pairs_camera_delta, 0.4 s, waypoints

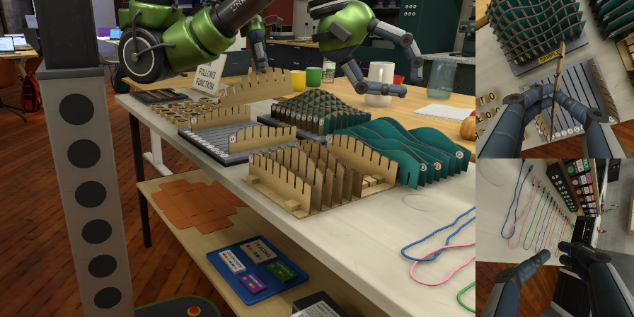R 245 -114 548, 75 66 -9, 53 -67 -51, 12, tips 0 -15 145, 12 14 147, -12 14 147. L 75 -275 1126, 24 83 50, 4 50 -86, 0, tips 0 7 144, 12 -8 146, -12 -8 146. Base. Camera 381, -1 -93 -36

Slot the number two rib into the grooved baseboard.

R: position x=+0 y=+0 z=+0 grip=+1 thumb thumb_x=+0 thumb_y=+0 thumb_z=+0 index index_x=+0 index_y=+1 index_z=+0 middle middle_x=+0 middle_y=+1 middle_z=+0 | L: position x=-79 y=+28 z=+79 rotation rx=-3.1 ry=-31.8 rz=+1.8 thumb thumb_x=+0 thumb_y=-22 thumb_z=-13 index index_x=+0 index_y=+22 index_z=-12 middle middle_x=+0 middle_y=+22 middle_z=-12 | base forward=+0 left=+0 turn_left=+0.0
